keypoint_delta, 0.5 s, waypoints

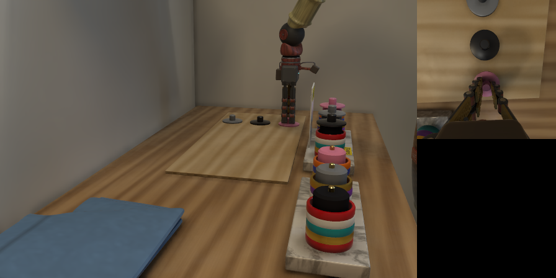R 273 336 1452, 0 100 0, 27 0 96, 20. Base. Camera 372, 0 27 96, 100 1 0

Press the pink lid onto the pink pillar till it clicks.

R501489500502500509497500490 B500500500
